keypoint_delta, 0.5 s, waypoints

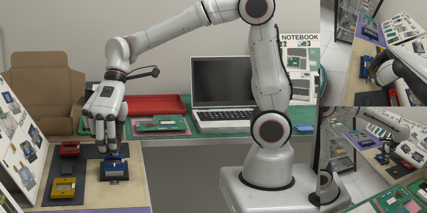R -131 587 1428, 2 100 0, -33 1 -94, 16, tips 20 46 176, 34 84 178, 9 83 177, -14 57 84, -30 58 75. Base. Camera 648, 0 31 95, 100 -1 0

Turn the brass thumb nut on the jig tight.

R503500500502500476489499523t502512497i499494498m500497499r499502496l500501497 B500500500
